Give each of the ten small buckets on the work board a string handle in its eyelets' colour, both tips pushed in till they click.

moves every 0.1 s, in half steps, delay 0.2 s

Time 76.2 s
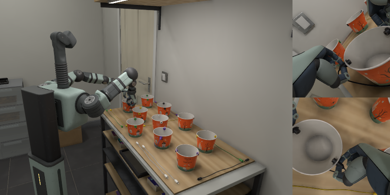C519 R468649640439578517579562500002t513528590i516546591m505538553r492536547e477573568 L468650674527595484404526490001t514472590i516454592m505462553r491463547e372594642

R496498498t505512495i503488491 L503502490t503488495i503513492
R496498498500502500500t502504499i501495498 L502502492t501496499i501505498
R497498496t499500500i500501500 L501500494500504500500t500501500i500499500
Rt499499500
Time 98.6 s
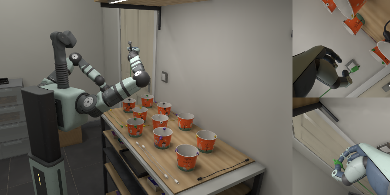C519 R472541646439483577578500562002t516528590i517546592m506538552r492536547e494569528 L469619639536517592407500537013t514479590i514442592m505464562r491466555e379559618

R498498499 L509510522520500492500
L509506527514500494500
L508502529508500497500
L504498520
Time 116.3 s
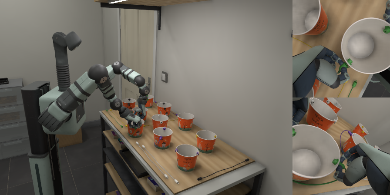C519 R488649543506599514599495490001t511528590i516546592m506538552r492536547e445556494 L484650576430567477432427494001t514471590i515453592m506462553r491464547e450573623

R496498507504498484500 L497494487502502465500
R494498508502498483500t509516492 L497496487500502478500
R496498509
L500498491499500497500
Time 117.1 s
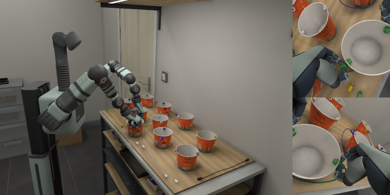C519 R487649543502599514600500490001t512528590i516546592m506538552r492536547e445556492 L484651576452585478414450493001t514471590i515454592m506462553r491464547e443572631

R496498509501500485500 L499498488500502513500
R495500511503498477500 L501498489502502528500
R496500512503498495500 L501500489501502534500
R496500512502500514500 L500498487500502531500
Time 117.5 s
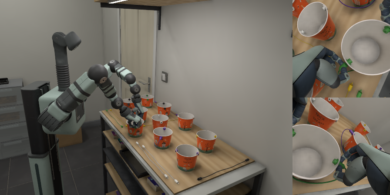C519 R487649543506599514599495490001t512528590i516546592m506538552r492536547e445556494 L484650576449583478416447493001t514471590i515454592m506462553r491464547e444572630

R497498510501500503500 L498498486501502507500
R494498513503498486500t510516492i504484487 L496496485501502480500
R490498515502498496500 L495494488502502465500t507483490
R492498516502498514500 L495494488501502462500
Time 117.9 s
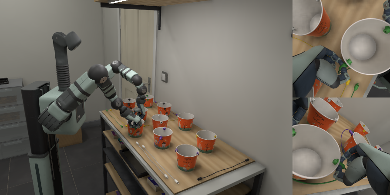C519 R488649543507599514599494490001t512528590i516546592m506538552r492536547e444556494 L484650576435573479427432492001t513472590i515454592m506462553r491464547e448572624

R495498513503500504500 L498494486501502462500e481502524
R498500508503500486500 L498496486503502468500e487504518
R497500510502500496500 L497498487500502491500
R497498510500498518500 L498500490498500517500
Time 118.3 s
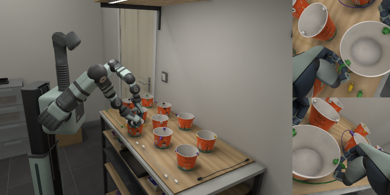C519 R487649544507599514599494490001t514528590i516546592m506538552r492536547e444556495 L484650576455587481412453492001t515472590i515454592m506462553r491464547e443571630

R500498509500498518500 L502500487497500519500
R498500508
hold
R494498513502500501500
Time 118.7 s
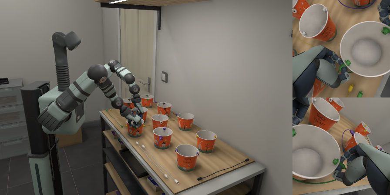C519 R488649543503599514600498491001t514528590i516546592m506538552r492536547e445556493 L484650576453586480414450492001t515472590i516454592m506462553r491464547e444572630

hold
Lt507482491i504516489
R496500509 L498498490500502500500
R496500507502492501500 L497498492500506500500
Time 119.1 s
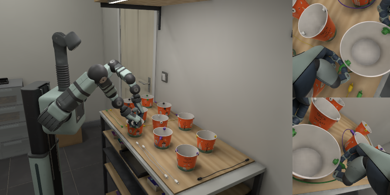C519 R487649544503599513600499490001t514528590i516546592m506538552r492536547e445556493 L484650576452586480414450492001t515472590i516454592m506462553r491464547e444572630

R497498505502486501500t507513495i503487491 L498498495500508500500t505487493i503513492
R498498504502484501500t502504499i501495498 L500498496500508500500t501495498i501505498
R497500501502486501500t499500500i500501500 L500498496500508500500t499500500i500500499
R497500501t499499500 Lt499501500i500499500
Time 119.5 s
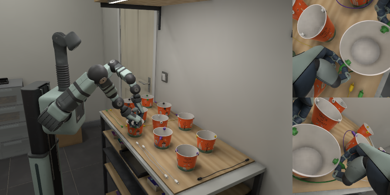C519 R488649543501599514600499497001t514528591i516546592m506538552r492536547e445556491 L484650576451585482414450495001t516472591i515454592m506462553r491464547e444572630

hold
Rt501499499i500501499 L498500499t500501500i500499500
Rt501497499i500503499 Lt500503499i499497499
R498498499t500493499i499509499m500499503r500499502 L498498499t500507500i499491499m500501503r500501502
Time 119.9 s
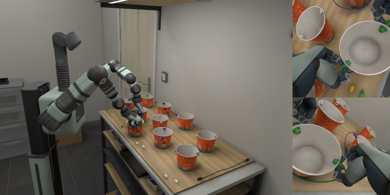C519 R488649544500599515600499501004t513526591i515548592m506538552r492536547e446556489 L484650576451585483414450497004t515474591i515453592m506462553r491464547e444572629

R497494496t500491501i498511500m500499505r500499504 L501494498t499509500i499490499m500501506r500501504
R497480492t500495500i499507500r500498505 L505478503t499504500i499493500m500501506r500501504
R496466489t501500500m500500505r500499505e493488479 L509460509t499500500m500500505r500501505
R497458483t501503500m500500505r500499504 L504444515t500497500m500500504r500501504
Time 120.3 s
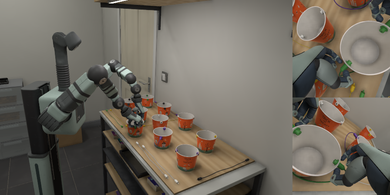C519 R487648544500599515600500501016t513518591i514557591m506536556r492535550e445556489 L485649576451585483414450498015t514482591i514444591m506464557r491465550e444572629

R497456479 L495438520r500501503
R498458472t500502500m500500503 L487440522r500500502
R497464474 L486448520
R497478483 L490468511
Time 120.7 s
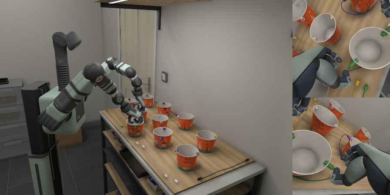C519 R487640540500599515600499501015t514520591i514558591m506536561r492533555e443552483 L485638580451585483413450497014t514480591i514442592m506464562r491466555e440567630

R499492493 L496488503
hold
hold
hold
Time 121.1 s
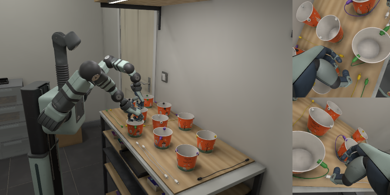C519 R487636537500599515600499501014t514521590i514558591m506536562r492533555e440550479 L484632582451585483414450498013t514479591i514442592m506464562r491466555e436565631

Rr500500501
hold
R497498496
L497500496
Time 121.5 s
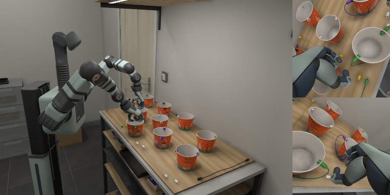C519 R488636538500599515600500501014t514521590i514558591m506536562r492533555e440550479 L484633582451585483414450497013t514479591i514442592m506464562r491466555e436565631

hold
L496498498501502498500
hold
R499502493500494500500
R504508484500484500500
